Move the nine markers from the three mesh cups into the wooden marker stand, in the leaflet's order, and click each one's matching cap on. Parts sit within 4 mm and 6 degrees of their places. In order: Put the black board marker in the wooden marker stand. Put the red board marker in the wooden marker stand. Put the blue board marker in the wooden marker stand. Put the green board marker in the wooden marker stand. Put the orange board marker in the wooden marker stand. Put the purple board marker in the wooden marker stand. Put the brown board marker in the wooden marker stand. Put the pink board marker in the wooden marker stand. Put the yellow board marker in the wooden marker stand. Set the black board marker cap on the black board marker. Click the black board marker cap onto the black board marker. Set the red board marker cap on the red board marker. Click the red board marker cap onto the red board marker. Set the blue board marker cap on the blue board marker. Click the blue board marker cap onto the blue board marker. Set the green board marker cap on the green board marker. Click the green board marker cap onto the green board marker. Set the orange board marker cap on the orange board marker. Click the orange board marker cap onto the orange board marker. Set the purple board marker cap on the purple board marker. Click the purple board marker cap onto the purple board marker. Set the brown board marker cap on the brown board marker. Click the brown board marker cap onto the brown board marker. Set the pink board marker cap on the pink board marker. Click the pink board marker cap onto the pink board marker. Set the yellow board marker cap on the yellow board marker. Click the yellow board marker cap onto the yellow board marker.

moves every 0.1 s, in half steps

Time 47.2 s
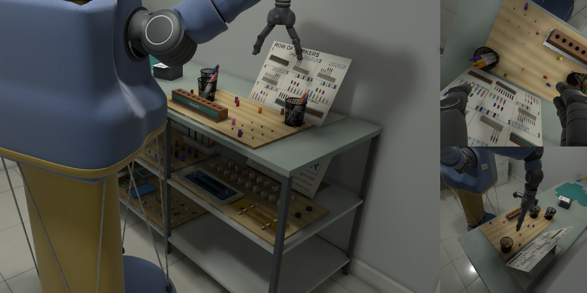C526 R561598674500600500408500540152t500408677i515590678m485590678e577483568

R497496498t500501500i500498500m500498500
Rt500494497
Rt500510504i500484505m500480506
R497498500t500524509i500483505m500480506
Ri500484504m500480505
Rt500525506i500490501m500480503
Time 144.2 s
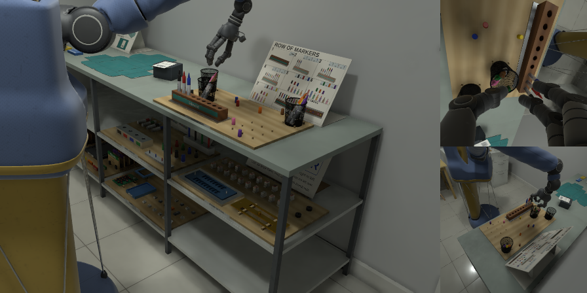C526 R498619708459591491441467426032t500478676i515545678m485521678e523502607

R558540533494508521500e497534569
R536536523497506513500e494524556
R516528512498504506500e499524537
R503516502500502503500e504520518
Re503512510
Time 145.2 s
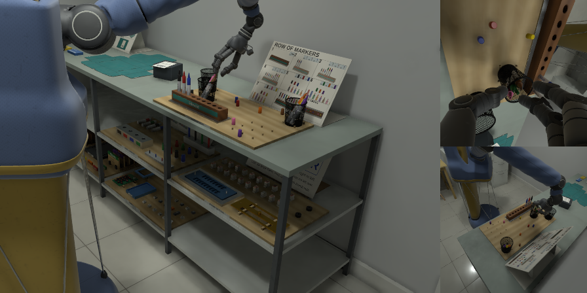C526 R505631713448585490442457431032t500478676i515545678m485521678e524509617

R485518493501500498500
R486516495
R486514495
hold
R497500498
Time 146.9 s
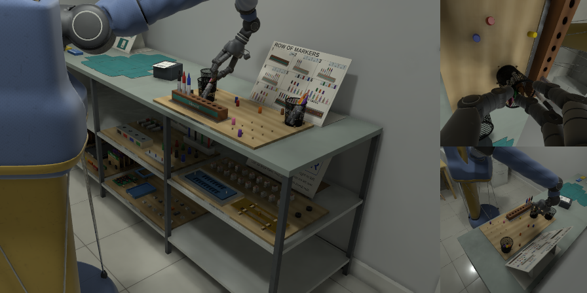C526 R502636712449585490442457431017t500489676i515545678m485511678e525512616

Rt500504499m500495499
Rm500495498
Rt500504499m500494498
hold
hold
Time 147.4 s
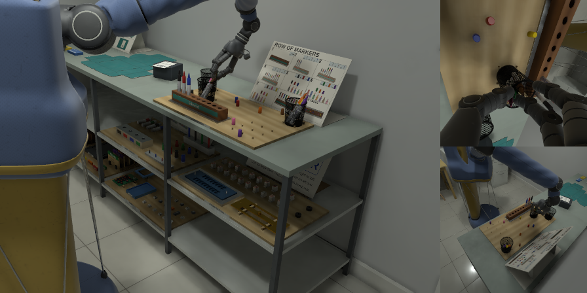C526 R502636712449585490442457431015t500490676i515545678m485510677e525512616

Rt500502498
R500484497501500498500
R504468498502500494500
R501448498503500487500
R497432498503500480500
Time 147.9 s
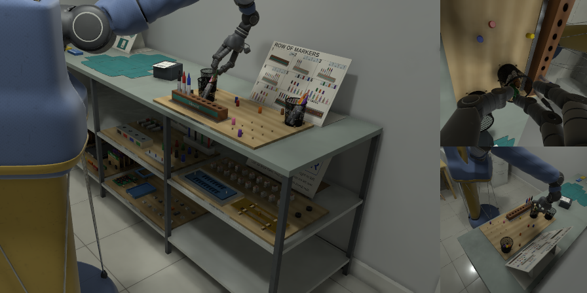C526 R503628713455589492439462430015t500489675i515545678m485509677e524508614

R492416497504500472500
R490402497504500465500
R485394496507500462500
R482392494507500462500
R481402492505500464500
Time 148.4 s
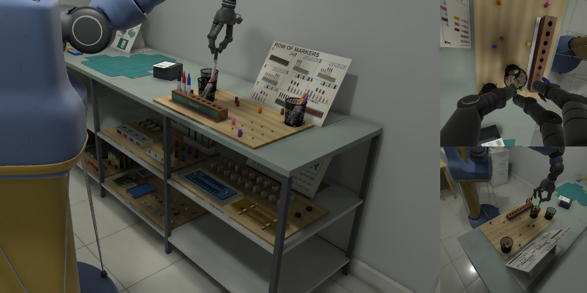C526 R501603712484599498431488429015t500489675i515545678m485509677e514486606

R478414496503500467500
R476438489501498476500
R473466479501498486500
R467500461
R456526446500498500500
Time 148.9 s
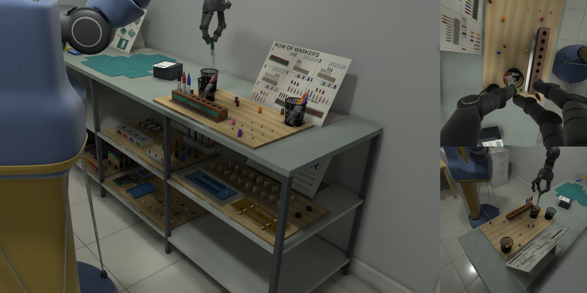C526 R494594706500600500430500428015t500489675i515545678m485509677e506474600

R447546434500496500500
R438556429500496500500
R437558431499496502500
R443560433499496502500
R456554446
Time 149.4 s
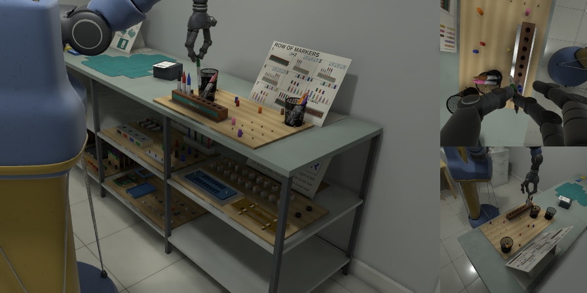C526 R480610688500600500433501426015t500489675i515545678m485509677e513481592

R468546463499498502500
R482528481
R492510491
R498498496500500500500
hold
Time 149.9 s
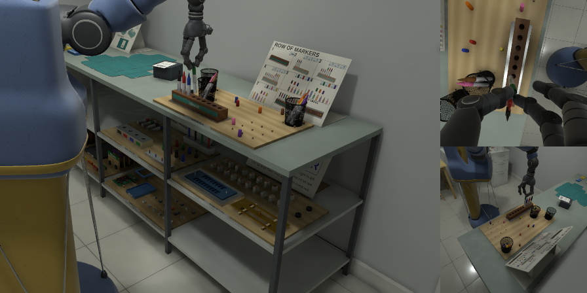C526 R477615685500600500433500425015t500489675i515545678m485509677e516484592

hold
R498500499498500503500
R500506500495500509500
R502508501494500511500
R503508500494500511500
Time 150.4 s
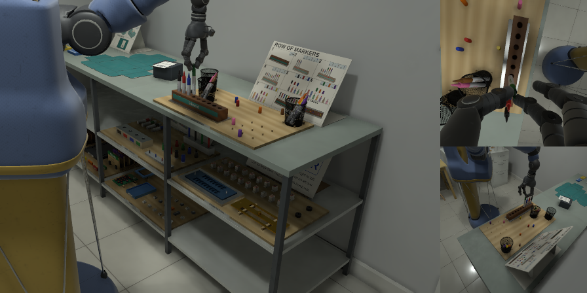C526 R477617685494600496434493425015t500489675i515545678m485509677e517487593

hold
R498498499499500502500
hold
hold
R497498498
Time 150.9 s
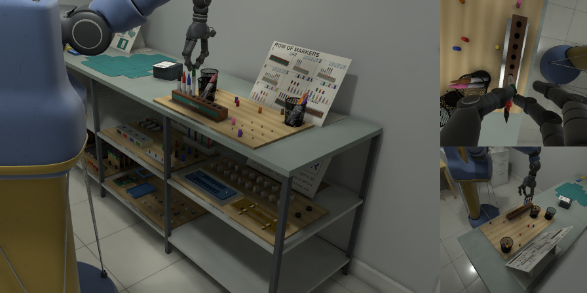C526 R478618685492600495434491426015t500489675i515545678m485509677e518488593

R496500495
R496500495
R498500496
R498504499
R498508499
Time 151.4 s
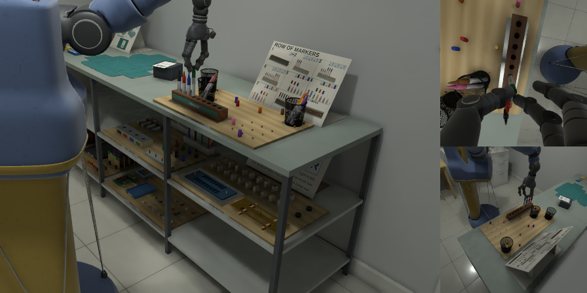C526 R477619685492600495434491426015t500489675i515545678m485509677e518488593

R498512499
R497512498
R497516498
R497520498
R498524499
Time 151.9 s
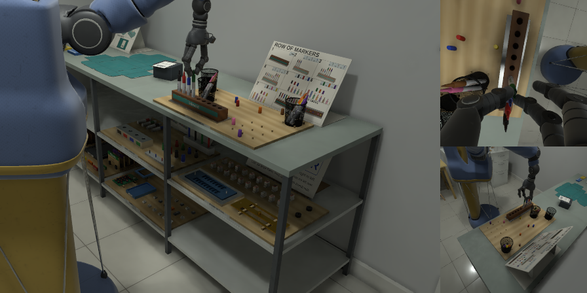C526 R477624685492600495434491426015t500489675i515545678m485509677e520491595

R498524499
R500520497
R498516496
hold
R497500498
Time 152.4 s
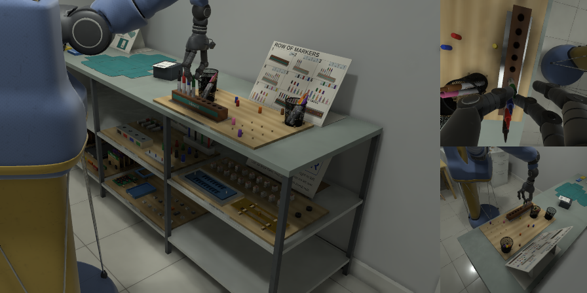C526 R477629685492600495434491426015t500489675i515545678m485509677e521494597

hold
hold
Rt500497499m500503500
hold
hold
Rt500497499m500503499
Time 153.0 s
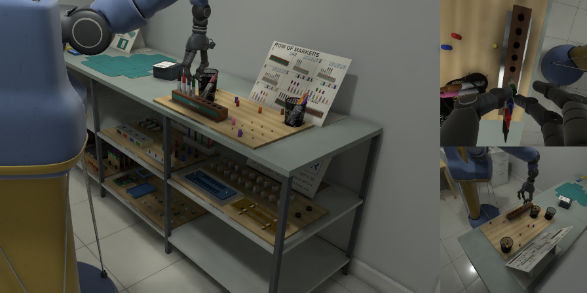C526 R477629685492600495434491426019t500487674i515545678m485512677e521494597

Rt500495501m500503500
Rt500494502m500503500
Rt500493502m500504501
Rm500504500
Rm500504501
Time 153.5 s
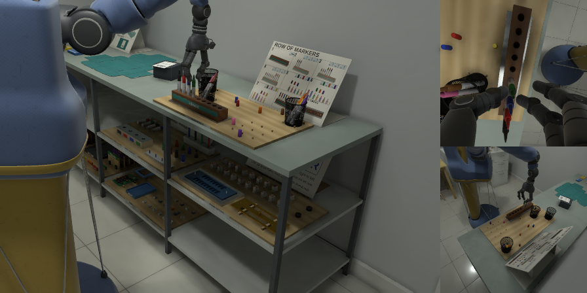C526 R477629685492600495434491426029t500479676i515545678m485516677e521494597

Rm500504501
hold
hold
R504472498
R511446499500502503500m500501500
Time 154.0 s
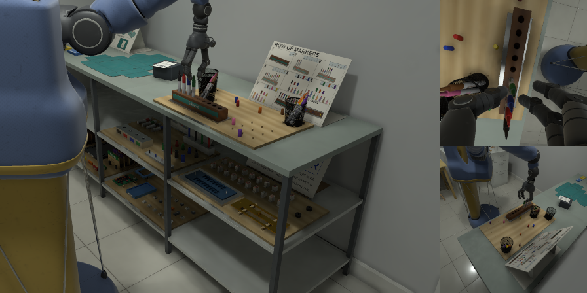C526 R478628685492600495434491426032t500478676i515545678m485520678e521493596

R526424495501502506500
R546418490499500507500
R569424485499500507500e485470448
R586438481498502506500
R598456475498502509500
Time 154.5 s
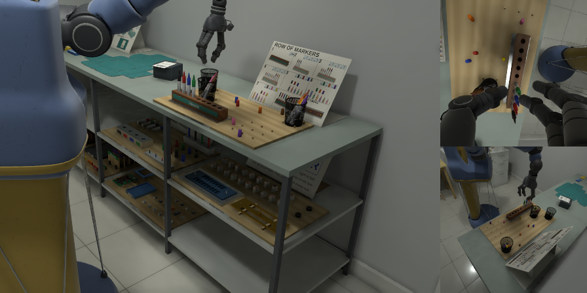C526 R495608682485599495433487427032t500478676i515545678m485521678e518486582

R605470472498502509500
R608482472498502509500
R608490472498502509500
R609498471497502510500
R609502468497502510500
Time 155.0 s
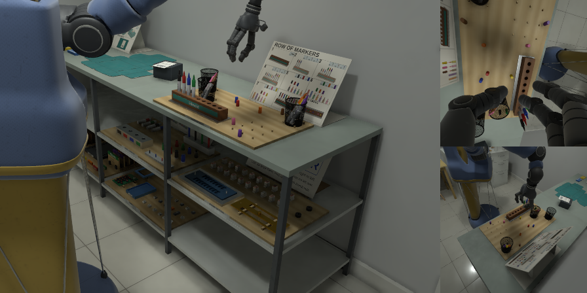C526 R525605675474596494434478428032t500478676i515545678m485521678e518485575

R607508469498502509500
R607510469498502509500
R607514469498502509500
R606518471498502509500
R604520470498502509500
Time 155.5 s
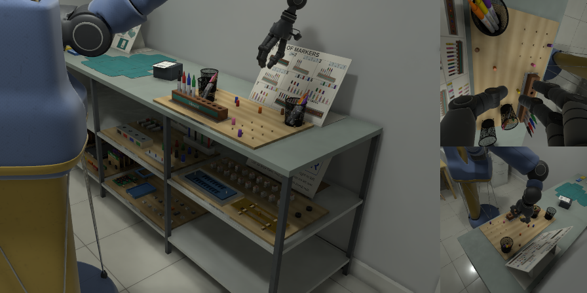C526 R554609668464593493435470430032t500478676i515545678m485521678e519487584

R603520468498502509500
R593520471499502507500
R581518474499502504500
R574518476499500504500
R574522476499500504500
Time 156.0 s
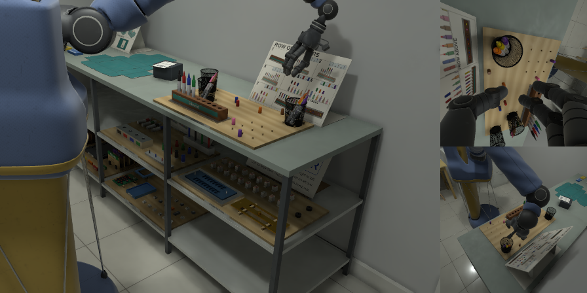C526 R578615662457590493437465431032t500478676i515545678m485521678e520494603

R574524476499502504500
R574528474499502504500e513564571
R572534472499500504500
R554536476
R526536482500502500500
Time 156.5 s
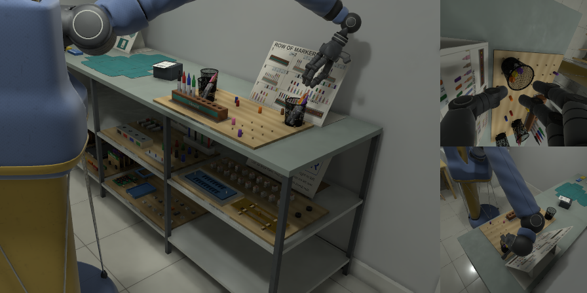C526 R596624657453588492439461432032t500478676i515545678m485521678e522508619

R506522489
R496508495
hold
hold
hold
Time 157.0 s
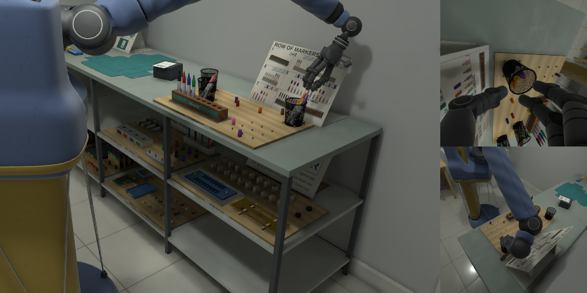C526 R596626656453588492438461432032t500478676i515545678m485521678e524511618

hold
R492512491502502501500
R485526486502504501500
R485530486
R486522492500502500500
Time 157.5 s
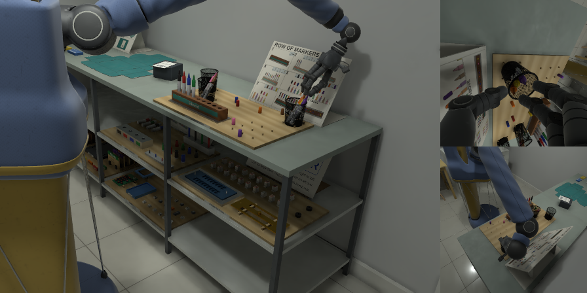C526 R594632654452588494437461433032t500478676i515545678m485521678e526512614

R486518495
R485514496
hold
hold
R498498496
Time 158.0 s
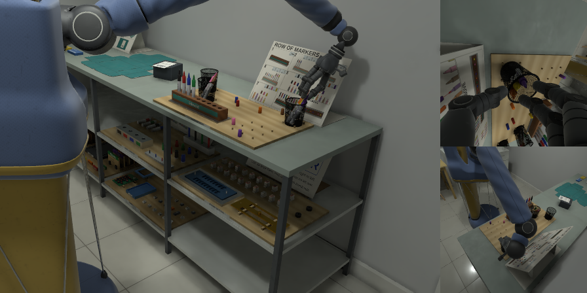C526 R593635654452588494437461433032t500478676i515545678m485521678e527513612

R497498498
hold
hold
Rt500503501m500497501
hold
Rt500503501m500497500
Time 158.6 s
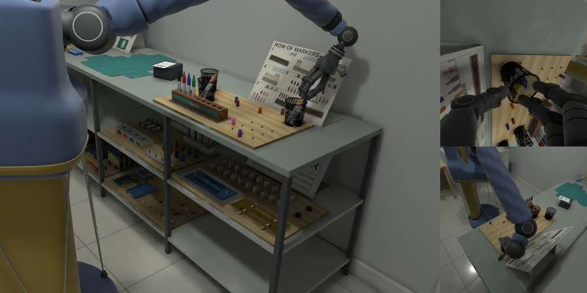C526 R593635654452588494437461433029t500480677i515545678m485518679e527513612

Rt500504500m500495499
Rt500505500m500495499
Rt500505499
Rt500505499m500496499
Rt500505499m500496499
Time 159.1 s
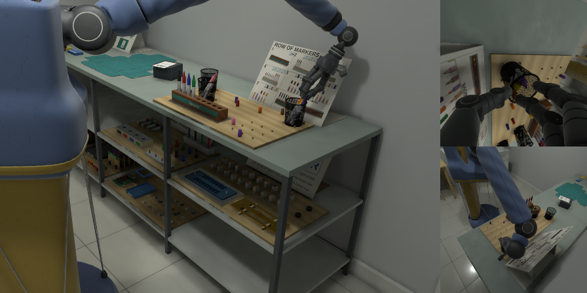C526 R593635654452588494437461433019t500487676i515545678m485513678e527513612

Rt500504499m500496499
Rm500496499
Rt500502499m500495499
Rt500503499
Rm500495498
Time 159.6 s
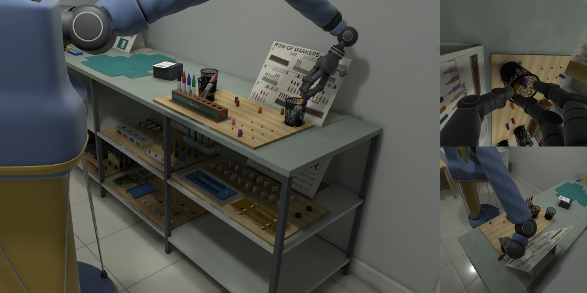C526 R593635654452588494437461433016t500489676i515545678m485510678e527513612

Rt500504500m500495498
hold
R497494498m500495498
R500480497500502497500
R501464498501502493500
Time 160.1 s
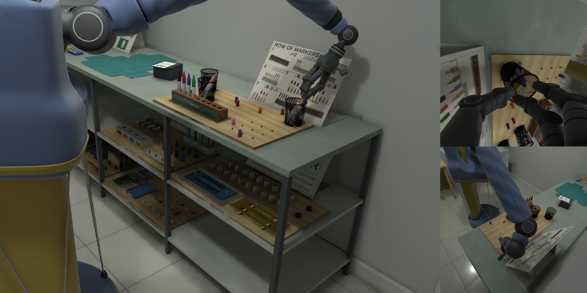C526 R593633654454588494436461434015t500490677i515545678m485510678e527512611

R498450499501500488500e495482486
R494440498502498484500e494470472
R492438497502500481500e494466462
R492438497502500481500e492466458
R491438495502500481500e490466457
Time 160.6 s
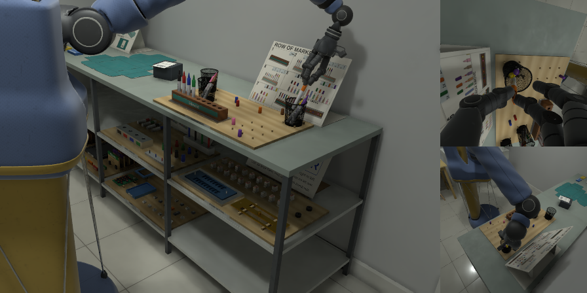C526 R593618654468595496431474433015t500490677i515545678m485510678e524500598

R490436497500500480500
R487428497501500476500
R484420498502498474500
R481414495504500472500
R476414494504500472500
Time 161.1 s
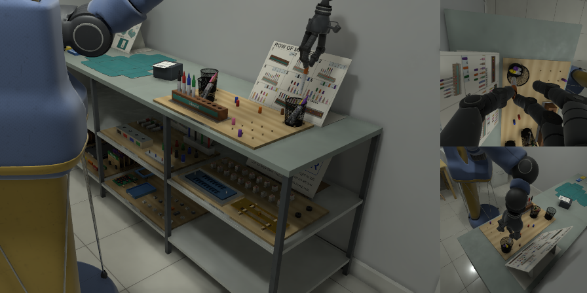C526 R590599654491600499427493432015t500490677i515545678m485510678e517484580

R468426498503498477500
R455448506
R441472515500496497500
R427488519500494500500
R421498517500494500500
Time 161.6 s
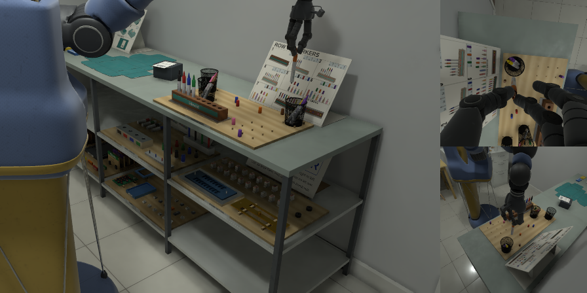C526 R578590656499600500428499430015t500490677i515545678m485510678e510474569

R432500513500494500500
R453498509
R478498503500498503500
hold
hold
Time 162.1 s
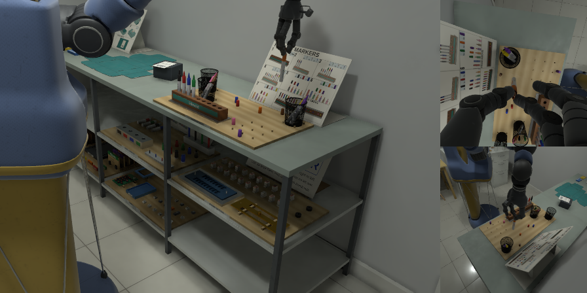C526 R568591658499600500431499428015t500490677i515545678m485510678e509473566

hold
R476500504
R451504510500498500500
R429508516
R415510518501496498500
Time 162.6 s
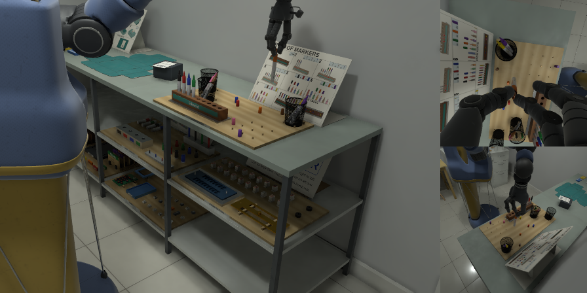C526 R559592661499600499431499428015t500490677i515545678m485510678e508473565

R406514521501496498500
R402516522500496500500
R399518526500494500500
R399518526500494500500
R399518523500494500500
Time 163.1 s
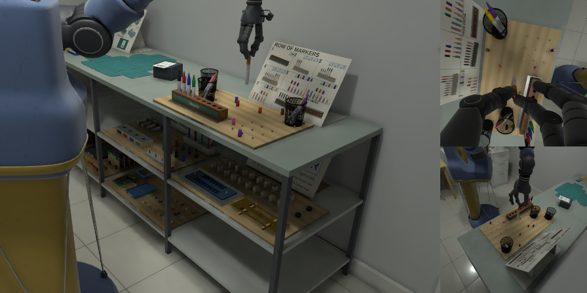C526 R533597667501600499435500424015t500490677i515545678m485510678e509474564

R399518523500494500500
R399518523502494501500
R400518524502494501500
R400520524500494500500
R400522524500494500500
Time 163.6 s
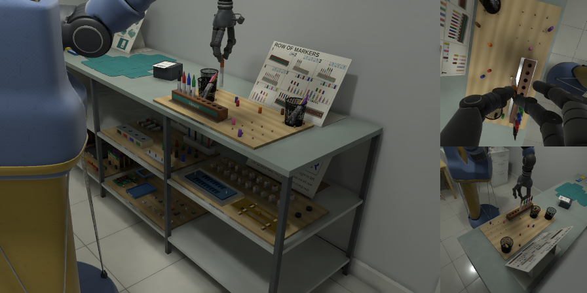C526 R504604674503600499439501421015t500490677i515545678m485510678e511476570

R402526522
R406530521502496501500e512516550
R421538517
R440544512502498501500
R467542507500498503500
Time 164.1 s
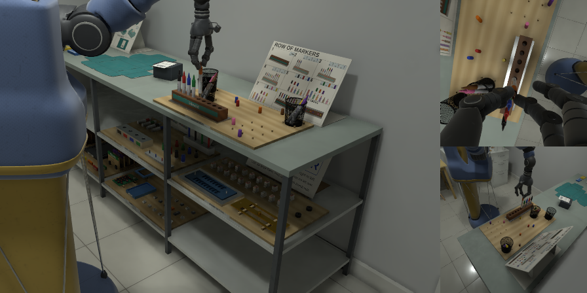C526 R484614678503600500441502419015t500490677i515545678m485510678e513479584

R487532500
R496514499
R497502498
hold
hold
